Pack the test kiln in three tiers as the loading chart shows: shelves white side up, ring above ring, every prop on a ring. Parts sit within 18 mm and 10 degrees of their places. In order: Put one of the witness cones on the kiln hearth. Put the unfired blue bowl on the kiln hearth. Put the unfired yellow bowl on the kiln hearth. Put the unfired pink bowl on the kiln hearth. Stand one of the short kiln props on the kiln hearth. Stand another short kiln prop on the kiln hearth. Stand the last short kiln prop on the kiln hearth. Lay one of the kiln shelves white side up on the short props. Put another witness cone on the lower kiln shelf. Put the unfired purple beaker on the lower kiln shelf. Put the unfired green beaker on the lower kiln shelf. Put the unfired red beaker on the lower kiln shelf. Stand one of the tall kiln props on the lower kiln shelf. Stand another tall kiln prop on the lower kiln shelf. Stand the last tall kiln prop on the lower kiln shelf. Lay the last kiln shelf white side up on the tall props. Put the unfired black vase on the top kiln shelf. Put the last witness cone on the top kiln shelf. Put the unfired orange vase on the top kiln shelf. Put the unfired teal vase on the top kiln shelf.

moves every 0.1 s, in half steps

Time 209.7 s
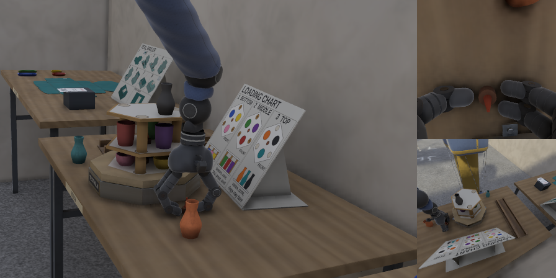C515 R497629553498600499405498469033t500472658i515528660m485527660e467479471

Rt500499501
hold
hold
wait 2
Rt500504500i500496500m500496500
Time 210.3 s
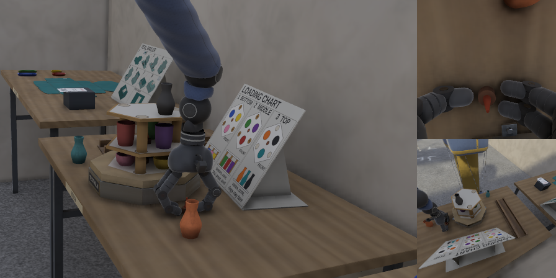C515 R497629552498600499405498469034t500471659i515528660m485527660e467479471

Rt500505500i500495500m500495500
Rm500495500
Rt500503500i500495500m500495500
Rt500502500i500495500m500495500
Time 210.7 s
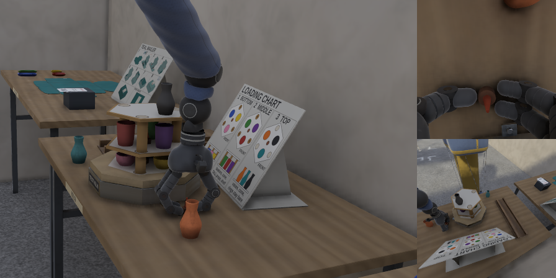C515 R497629552498600499405498469024t500476659i515523660m485522660e467479471

Rt500503500i500495500m500495500
Rt500503500i500495500m500495500
Rt500504500i500495500m500495500
Rt500504500i500495500m500495500
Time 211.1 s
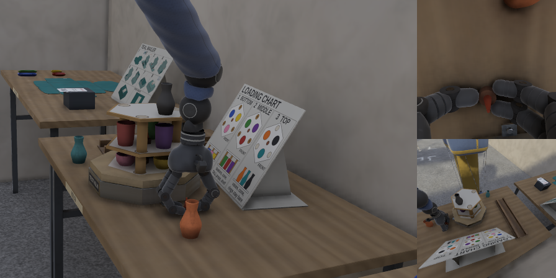C515 R497629552498600499405498469015t500479659i515517660m485516660e467479471

Rt500499500i500495500m500501500
Rt500501499i500499500m500498499
Rt500504497i500498498m500496497
Rt500506497i500498498m500495498
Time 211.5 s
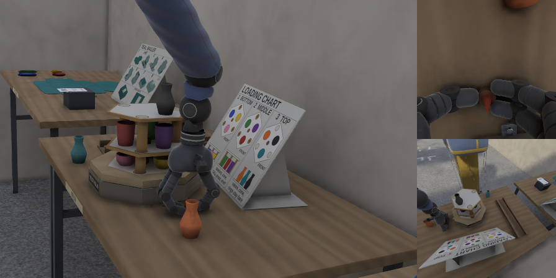C515 R497628552498600499405498469014t500479658i515515660m485516660e467479471

hold
R496492502i500496498m500495498
R496468502
R497438504
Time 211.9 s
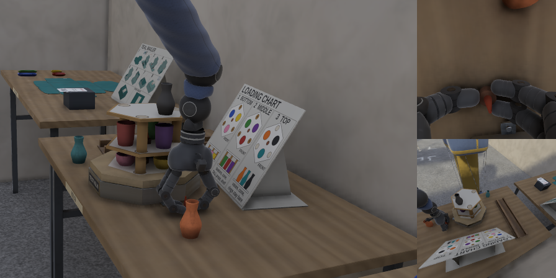C515 R497626552498600499405498469013t500480658i515515660m485516660e467478470

R495408507
R490390512t500505498m500494497e491452478
R484384522500498500500t500506498i500495498e492448484
R477384530500494500500m500493497e496450496
